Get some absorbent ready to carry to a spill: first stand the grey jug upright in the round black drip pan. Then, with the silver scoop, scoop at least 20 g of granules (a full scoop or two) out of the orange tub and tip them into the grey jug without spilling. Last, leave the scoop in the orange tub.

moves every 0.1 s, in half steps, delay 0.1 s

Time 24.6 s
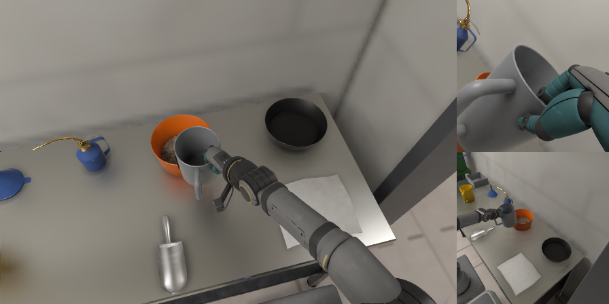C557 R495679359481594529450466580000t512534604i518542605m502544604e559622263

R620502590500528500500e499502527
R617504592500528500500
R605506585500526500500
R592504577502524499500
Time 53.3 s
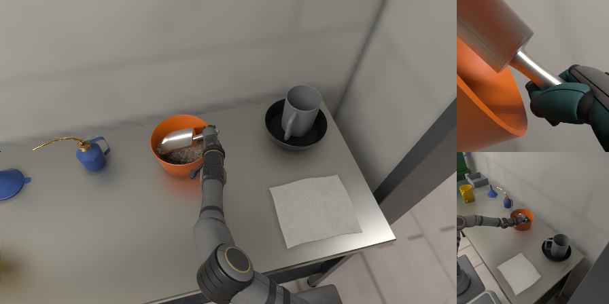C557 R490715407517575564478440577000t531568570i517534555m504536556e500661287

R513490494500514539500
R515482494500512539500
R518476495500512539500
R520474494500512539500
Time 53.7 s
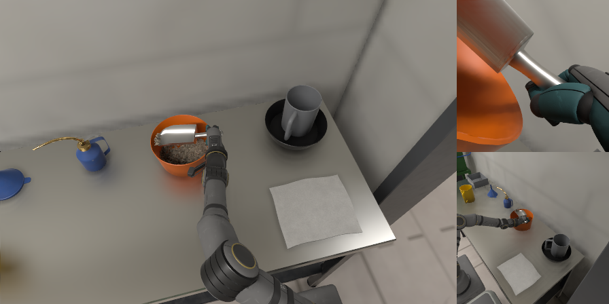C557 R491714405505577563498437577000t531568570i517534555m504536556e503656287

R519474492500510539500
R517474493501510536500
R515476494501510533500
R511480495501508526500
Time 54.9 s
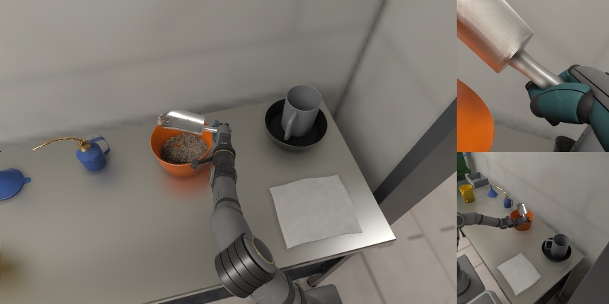C557 R495708404487576564523439576000t531568570i517534555m504536556e508649287

hold
hold
hold
hold
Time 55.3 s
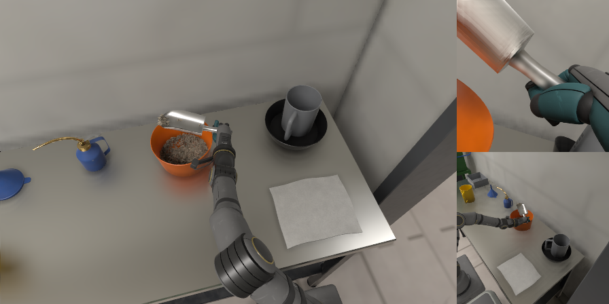C557 R495708404487576564523439576000t531568570i517534555m504536556e508649287

hold
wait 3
R520496501500504500500
R543494499502508499500
R573488501506514498500
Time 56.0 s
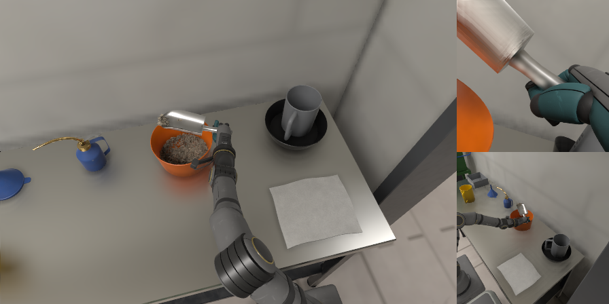C557 R496708404488576564524439576000t531568570i517534555m504536556e508648287

R599486500508518497500
R622484501509522496500
R636486501508526494500
R646488501508528494500
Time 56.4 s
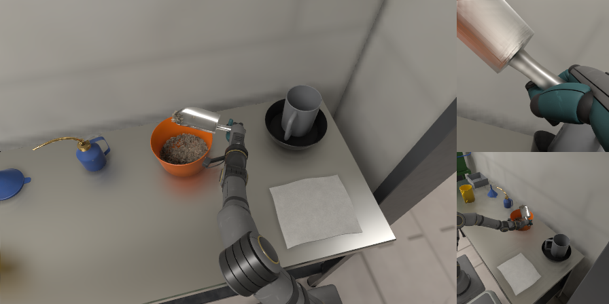C557 R511706404496573568529436571000t531568570i517534555m504536556e511645288

R652492502508530494500
R654494501510530493500
R655496503510532493500
R652496502511532495500e510518532
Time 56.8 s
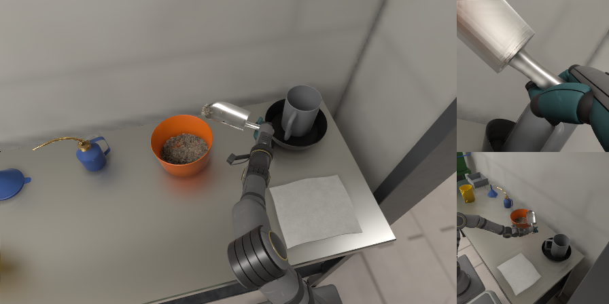C557 R534704404509569571537431562000t531568570i517534555m504536556e515645291

R652498502511532495500
R653496504513532494500
R653498504512532492500
R653496504512532492500
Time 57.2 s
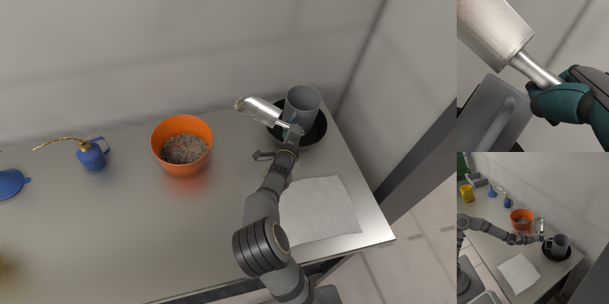C557 R555704405522565573544427553000t531568570i517534555m504536556e516647296

R652498502510530493500
R652496502511530495500
R650494503510530493500
R638486507508526487500
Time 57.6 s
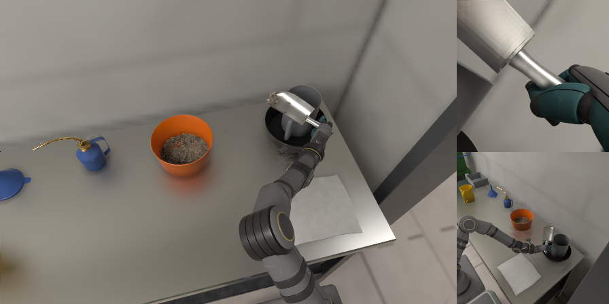C557 R579704405536560571549423540000t531568570i517534555m504536556e520652304

R618476509504520478500
R580460513499508467500
R541446518494498460500
R514436520488492455500e496512505
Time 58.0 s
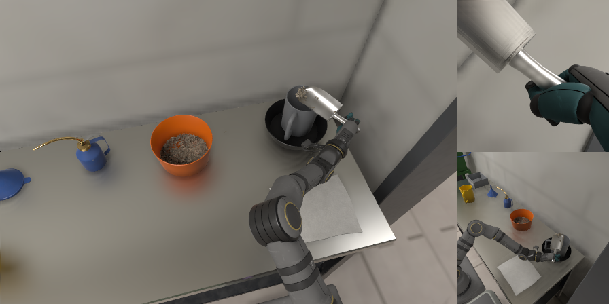C557 R600700407551553568543416533000t531568570i517534555m504536556e525658312

R502432520487488453500e494510502
R498430521486488451500
R498430521486486451500
R498430521486486451500
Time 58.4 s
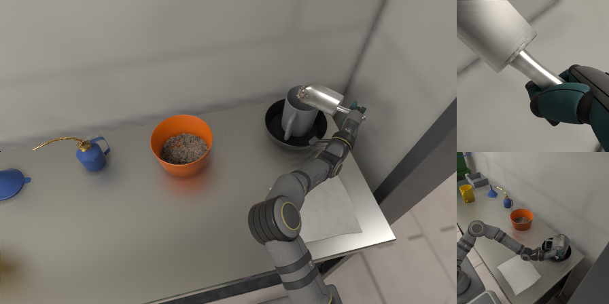C557 R601689410560543568518411541000t531568570i517534555m504536556e524659312

R499432523486486451500
R500432522486486451500
R498434521486486451500
R489438522486486451500
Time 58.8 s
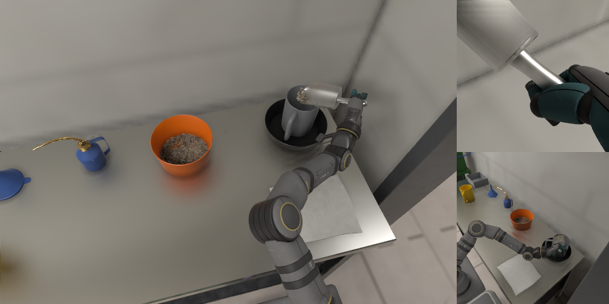C557 R601679413564534569494412548000t531568570i517534555m504536556e525659312

R477444526486486451500
R465452527486486451500
R457454530486486451500
R453458530486486451500
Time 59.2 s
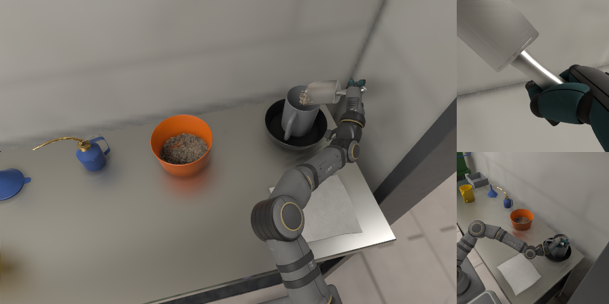C557 R598670417567522571469421553000t531568570i517534555m504536556e526659312

R450460530486486451500
R450462530486486451500
R450462530486486451500t502502502m500496495
R447464529486486451500i502501496m500495494
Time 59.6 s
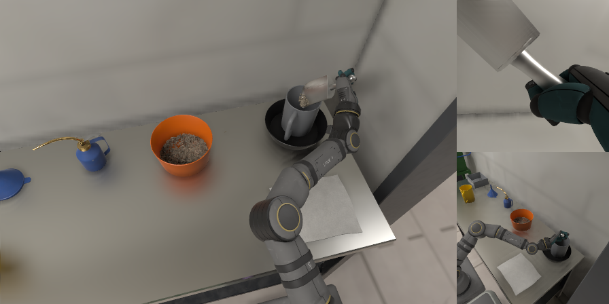C557 R590663422565510575445437556000t531568570i517534555m504536556e525660313

R443472530486486451500m500495494e493514505
R438480530486486451500t501502499m501497494
R436488530484488453500m501499496
R434490528484488453500m501502499
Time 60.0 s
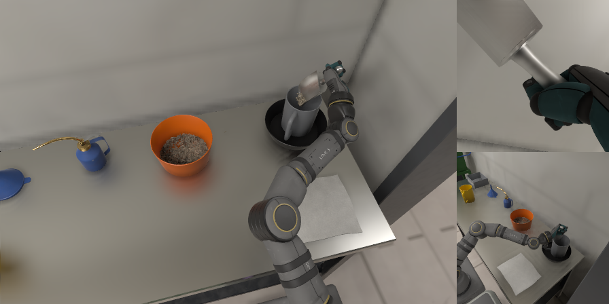C557 R580658427560498580426462555000t535568573i518534555m505531551e524662313

R433492527486486451500
R433494527486486451500
R431498526486486451500
R431506526484486453500
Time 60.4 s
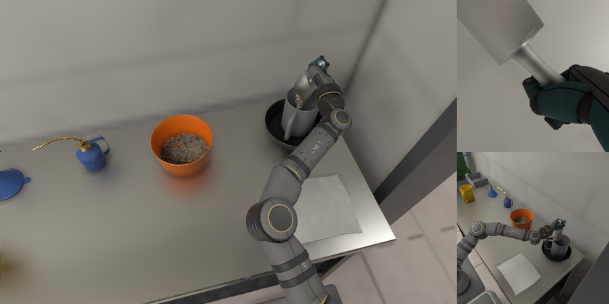C557 R571657431554490584416484552000t536568573i518534555m505532552e523664314

R430514522485486450500
R432520520485486450500
R432522520486486451500
R436520520487488456500
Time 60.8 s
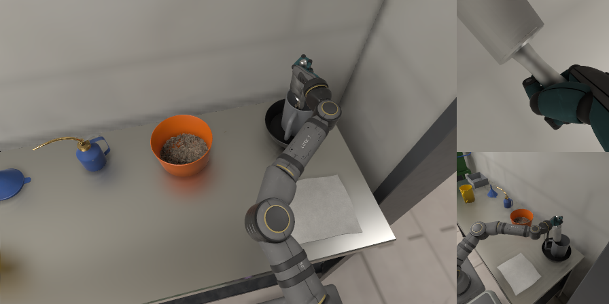C557 R560658435544484588412511546000t536568573i518534555m505532552e522666314

R444518517488490462500e496520505
R456516513488492469500
R467512508491494477500
R479506505494496485500
